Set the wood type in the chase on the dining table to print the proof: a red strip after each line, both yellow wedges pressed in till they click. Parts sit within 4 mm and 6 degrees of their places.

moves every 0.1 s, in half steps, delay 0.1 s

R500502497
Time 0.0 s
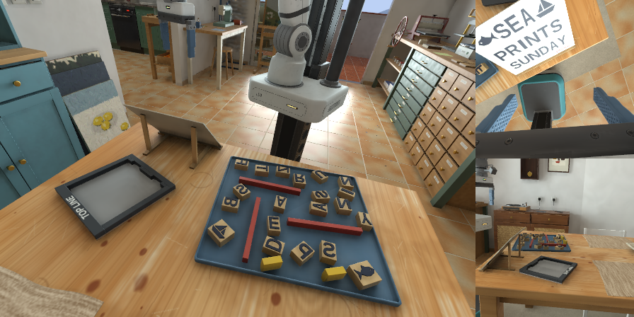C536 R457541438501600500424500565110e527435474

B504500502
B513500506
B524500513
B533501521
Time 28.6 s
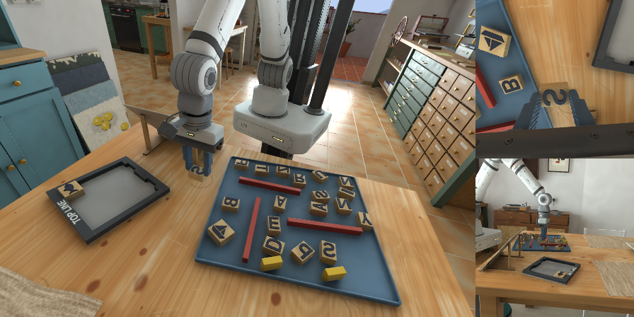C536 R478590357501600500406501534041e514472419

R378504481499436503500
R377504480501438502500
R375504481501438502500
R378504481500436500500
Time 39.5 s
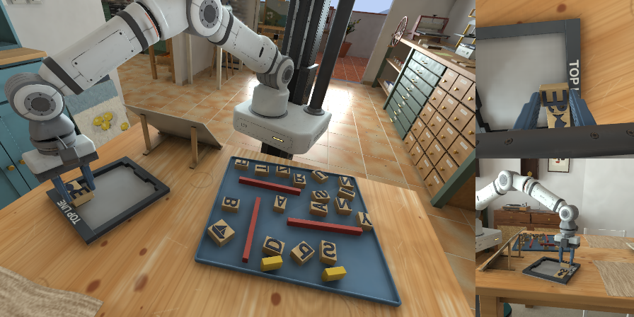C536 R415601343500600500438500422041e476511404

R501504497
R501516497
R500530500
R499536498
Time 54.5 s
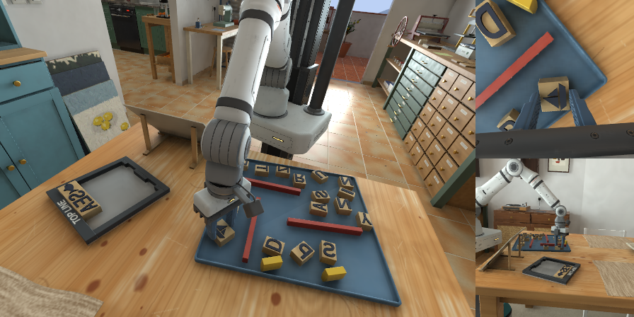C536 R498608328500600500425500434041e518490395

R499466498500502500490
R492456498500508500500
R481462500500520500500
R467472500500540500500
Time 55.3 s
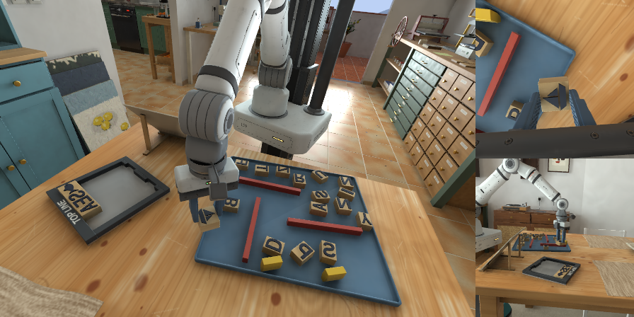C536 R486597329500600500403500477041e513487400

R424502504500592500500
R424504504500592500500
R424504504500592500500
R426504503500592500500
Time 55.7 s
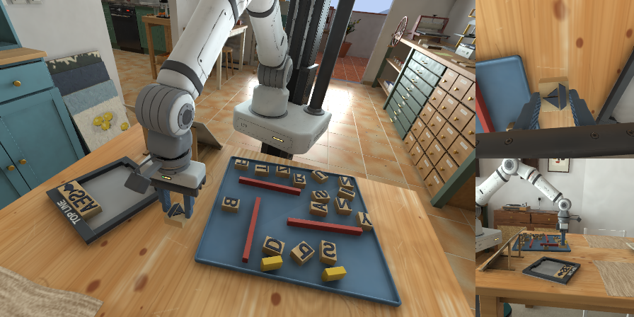C536 R472597330500600500406500534041e507490400

R425502501500592500500
R424504504500590500500
R424502504500590500500
R424504504500592500500
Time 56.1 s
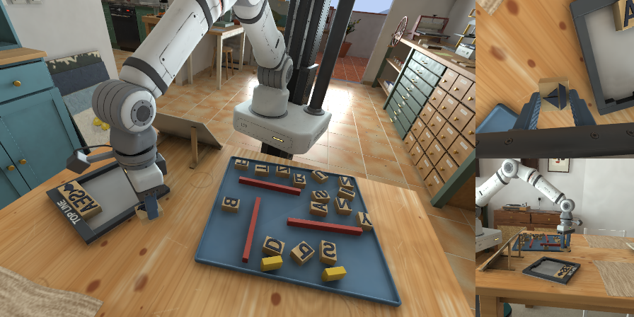C536 R457597331500600500447500585041e499494400

R424504504498592501500
R424506504500592500500
R426508503500590500500
R433516503501582502500
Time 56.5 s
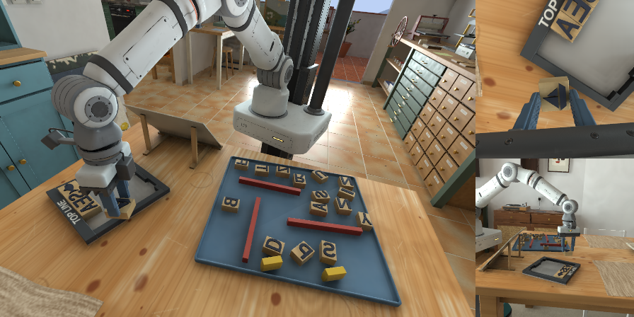C536 R439597333500600500518500598041e488502400

R442520502501570502500
R459520503500552500500
R474518500500532500500
R490512499500516500500
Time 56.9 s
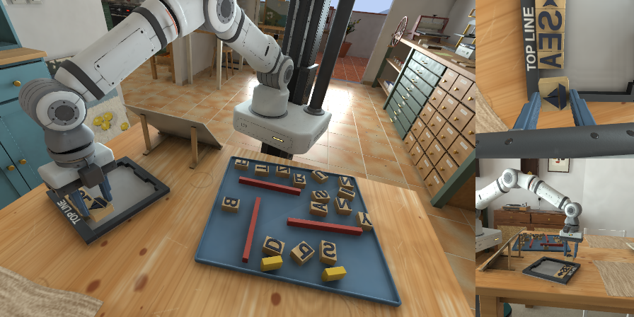C536 R429600333500600500557500582041e484508399

R496508498
hold
hold
R501514497
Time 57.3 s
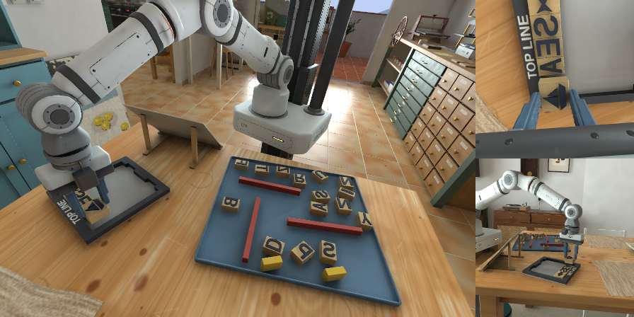C536 R427601333500600500563500578041e483510399

R501522497500498500500
R499522498
R496512501
R497514502
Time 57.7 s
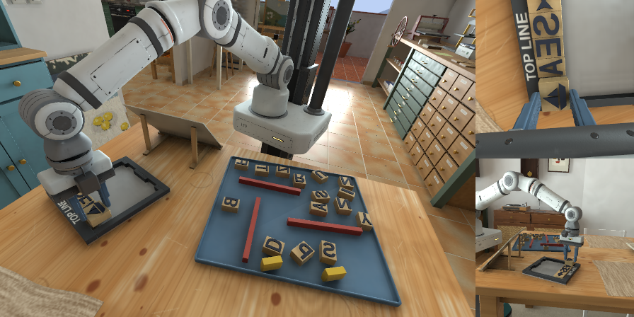C536 R427604333500600500562499579041e482511399

R497522499
R497526499
R496522498
R496514498
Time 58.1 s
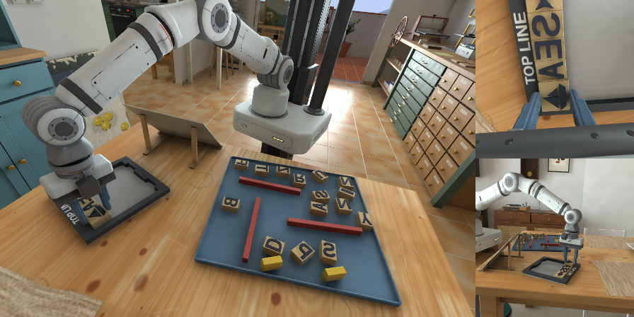C536 R427607333500600500562500579041e482512398

R495508496
hold
hold
hold
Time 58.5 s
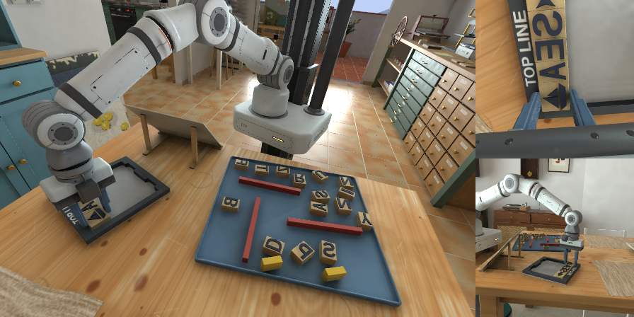C536 R426608333501600500562499578041e481514398

hold
R500502500499500503510
R500502500499500503503
hold
R499492498
R501484497
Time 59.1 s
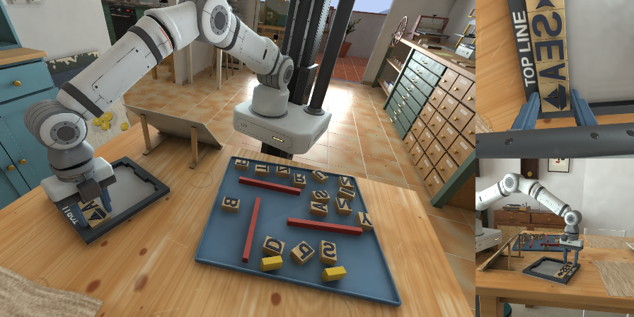C536 R426608333500600500562500578044e481513398

R501482497
R502486499502498499477
R513486501502492499500
R530484502500482500500
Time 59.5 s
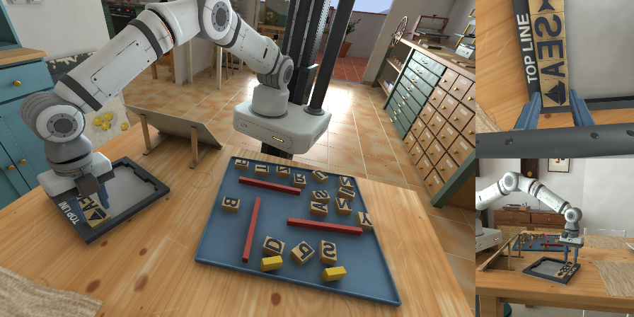C536 R426604333500600500562500579035e482511398

R558484505500466500500
R584488508500448500500
R606494510500434500500
R620498513500426500500
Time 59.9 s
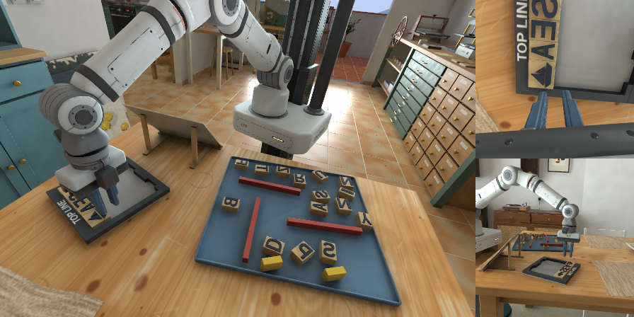C536 R437601334500600500542500591021e488502400

R629502514502422499500
R629504514502420499500
R627504513502420499500
R627502513500422500500
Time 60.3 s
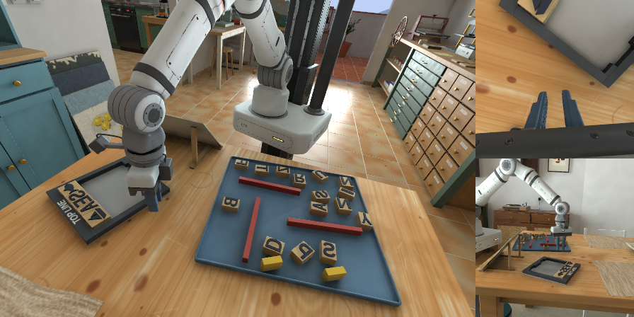C536 R463600337500600500488500599021e502489403

R627502513500422500500
R629504514502420499500
R626506514502420499500
R625508512502422499500
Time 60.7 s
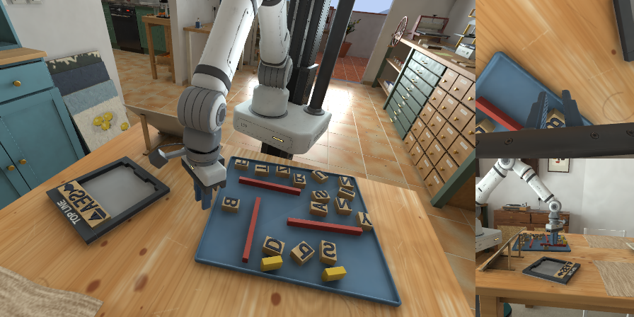C536 R490600341500600499436500577021e515481405

R615510511500430500500
R599514510500440500500
R569514507502456499500
R543514503502472499500
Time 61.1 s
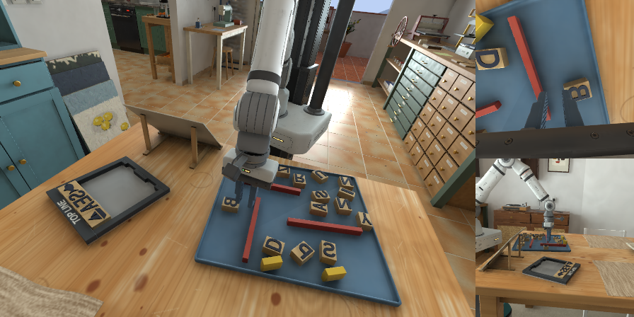C536 R513602343499600499407500536021e527478407

R519510500
hold
hold
R499504498500500500500
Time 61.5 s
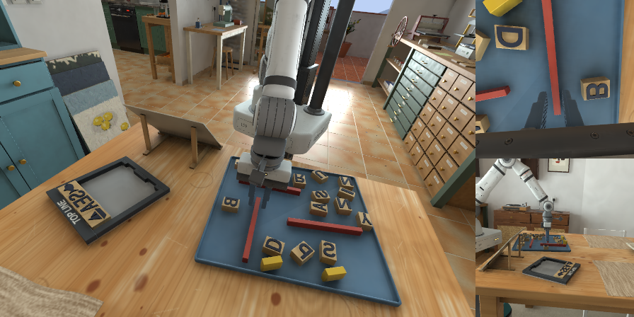C536 R519603344500600500403500524021e530478406

R499506498
R499518498
R499532498
R499536498
R499530498
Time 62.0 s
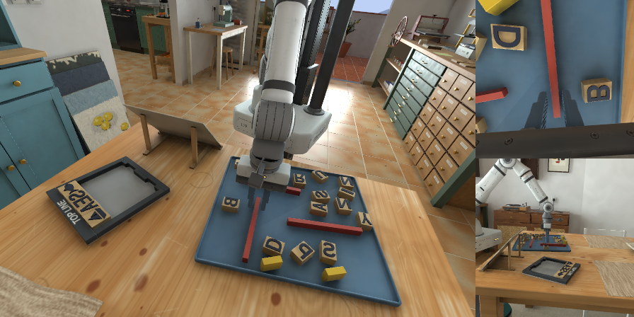C536 R519606344500600500403500524021e529479405

R500518500500498500500
R500510500
hold
R501504497
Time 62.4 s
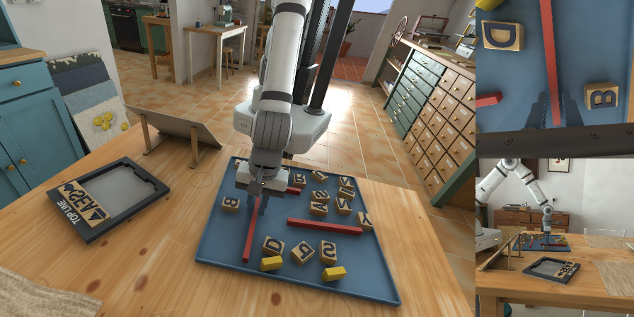C536 R519610344500600500403500523021e529481403

R501504497500500500486
hold
hold
hold
hold
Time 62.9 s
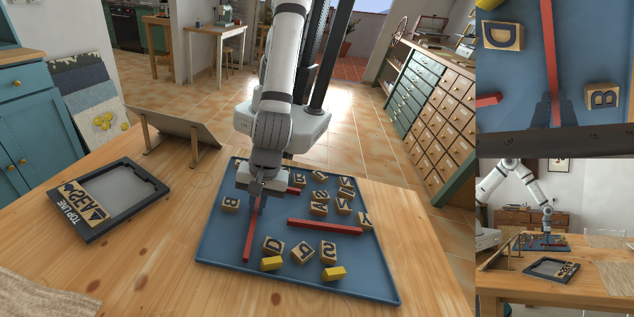C536 R519610344500600500403500523011e529481402

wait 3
R499484498
R496464498
R487456499500498500500
R475462497500492500500
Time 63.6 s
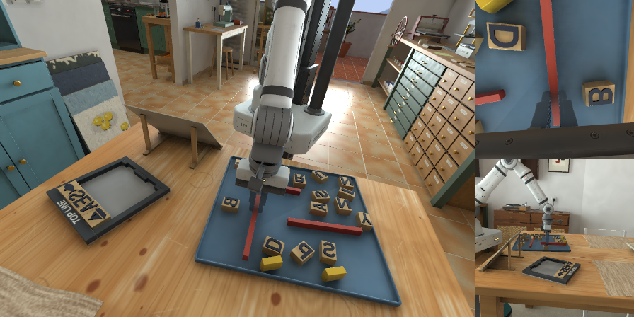C536 R519606344500600500403500523011e529479405

R448472493500484500500
R422480494500478500500
R400490496500472500500
R389496498500466500500
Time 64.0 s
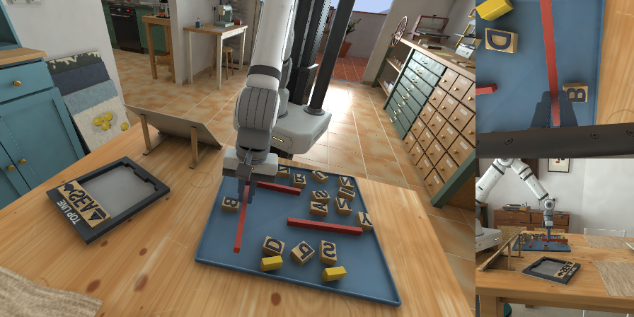C536 R509599344500600499401500513011e525477408

R385500499498464501500
R383502500499466503500
R383504504499466503500
R383504507498464501500
